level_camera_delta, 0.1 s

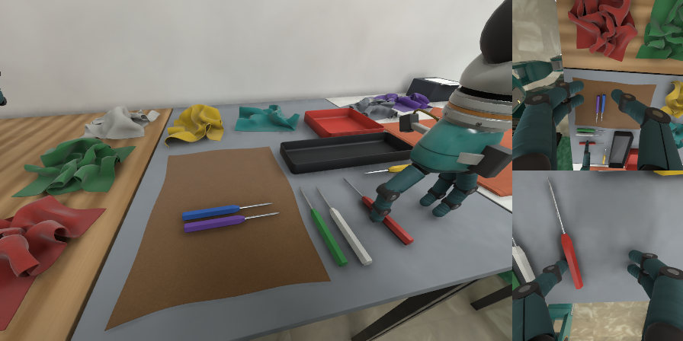R 243 229 194, 0 100 -1, 98 0 20, 88, tips 0 -53 146, 12 52 146, -12 52 147. L -222 38 134, 0 100 -1, -21 1 98, 39, tips 0 29 145, 12 -28 146, -12 -28 146. Base. Head -12 38. Camera 248, 0 61 79, 100 0 0

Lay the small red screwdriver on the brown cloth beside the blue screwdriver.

R496500499500499500477t500511496i500488495m500488495 L500500500500500500501t500500500i500500500m500500500 B500500500
